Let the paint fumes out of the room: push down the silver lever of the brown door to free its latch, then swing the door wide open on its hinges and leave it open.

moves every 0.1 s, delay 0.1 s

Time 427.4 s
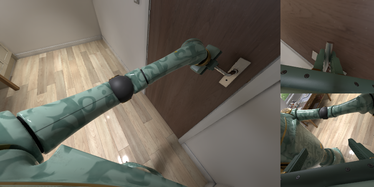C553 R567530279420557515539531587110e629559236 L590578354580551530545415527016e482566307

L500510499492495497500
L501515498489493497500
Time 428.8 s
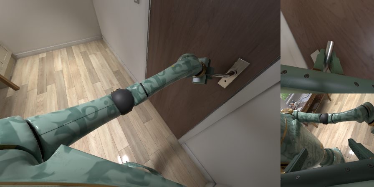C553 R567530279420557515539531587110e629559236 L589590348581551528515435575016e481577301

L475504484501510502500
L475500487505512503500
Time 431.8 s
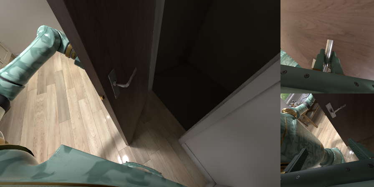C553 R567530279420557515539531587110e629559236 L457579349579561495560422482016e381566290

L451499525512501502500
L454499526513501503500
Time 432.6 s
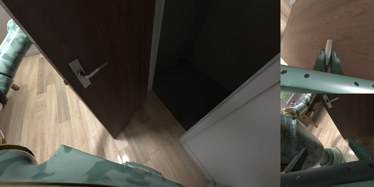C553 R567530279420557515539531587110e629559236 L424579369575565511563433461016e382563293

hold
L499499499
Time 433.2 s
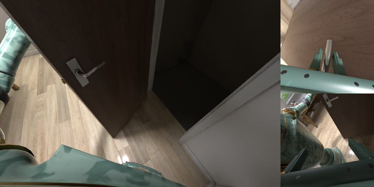C553 R567530279420558515539531587110e629559236 L422579371575565512564435459042e382563294

hold
L498498499
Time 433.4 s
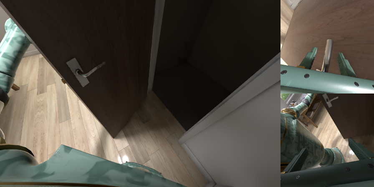C553 R567530279420557515539531587110e629559236 L422579371575565513564435458056e382563294

L489492495501499500500
L478486490503497499500e490499487
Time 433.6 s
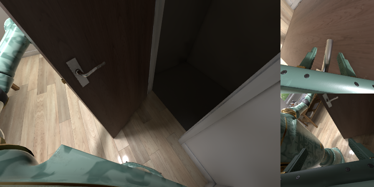C553 R567530279420557515539531587110e629559236 L421579370575565513564435458056e382563294

R499499499 L468486480505495499500e486508474
L462488470507494499512e484516464
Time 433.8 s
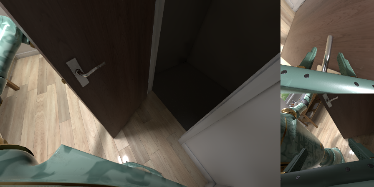C553 R567530279420557515539531587110e629559236 L415576368575564517564436458056e380562291

L463493463508494500500e485520457
L467497460508494501518e491523456
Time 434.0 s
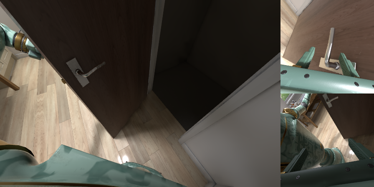C553 R567530279420557515539531587110e629559236 L407573361574563525566438458068e376565283

L472502456508494502500
L476507453508493502520
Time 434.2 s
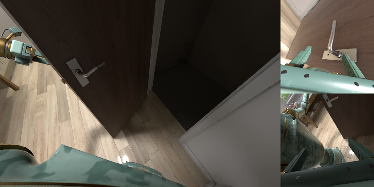C553 R567530279420557515539531587110e629559236 L400573352572562532569442457084e374571273

L485514452508492502500
L494520453508491503506
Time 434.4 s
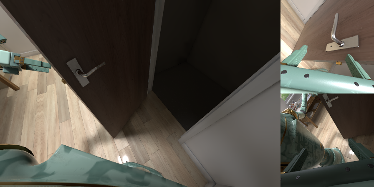C553 R567530279420557515539531587110e629559236 L396575342569560541573446458104e375578263

L508527460508489504500
L522532471508488504500
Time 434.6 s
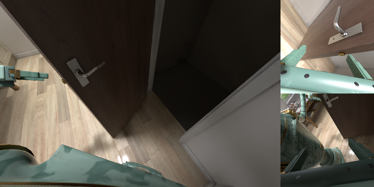C553 R567530279420558515539531587110e629559236 L395580332563559550577451460110e380588253

L532535487508488504500e566551482
L537534501507488504500e574545497
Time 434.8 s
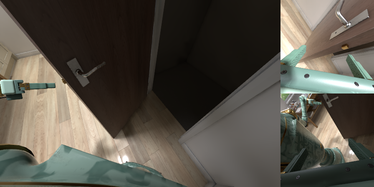C553 R567530279420558515539531587110e629559236 L400587327556557560583456465110e391598245

L536528513505489504500e572534508
L531522519504489504500e568523516
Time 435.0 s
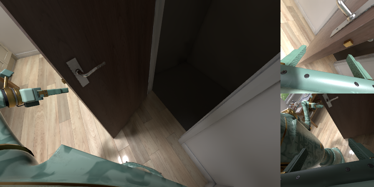C553 R567530279420558515539531587110e629559236 L408594328548556568587460471110e407608244

L523515522504490504500e560514521
L514508523503490504500e550507523
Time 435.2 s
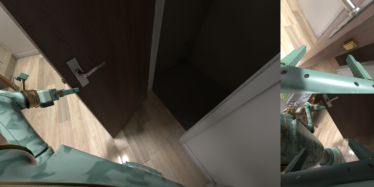C553 R567530279420558515539531587110e629559236 L414598333541555573590463477110e422614247

L497503519502491504500
L481500513501493504500
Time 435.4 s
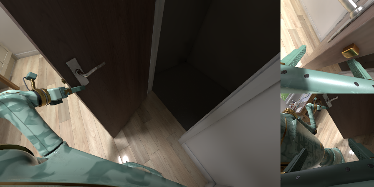C553 R567530279420558515539531587110e629559236 L416600338534554577593467483110e433615252

L472498511500494504500e490498515
L470498513500494504500e489497517
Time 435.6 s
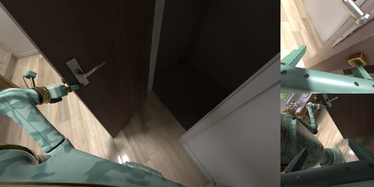C553 R567530279420557515539531587110e629559236 L412599340529555579594470486110e435615255

L466498516500493505500e489496520
L463497518500492505500e490495522
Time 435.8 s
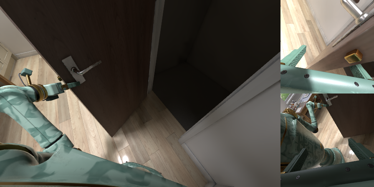C553 R567530279420557515539531587110e629559236 L405599344523555580596473491110e432615259

L459497522500490506500e489493526
L457497525499490506500e488491528
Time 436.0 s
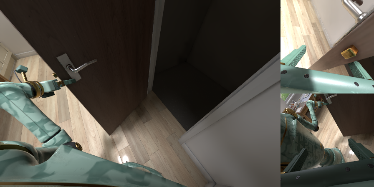C553 R567530279420557515539531587110e629559236 L399599347518556581597476495110e430613264

L457498527499490506500e482490522
L458497528500489506500e470490509
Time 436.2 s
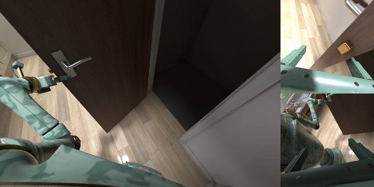C553 R567530279420557515539531587110e629559236 L387598354507558581598481504110e427611270

L461497527500490505500e464489501
L465498526500491505500e464487500
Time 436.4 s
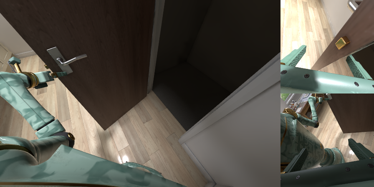C553 R567530279420557515539531587110e629559236 L378597360499558581598485512110e421609272

L469498526500491505500e466486500
L472498525500492504500e468485501
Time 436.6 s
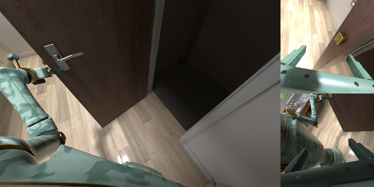C553 R567530279420557516539531587110e629559236 L371597366492558581598488518110e413606273

L475498522500493503500e470484501
L478499520500494503500e471483501
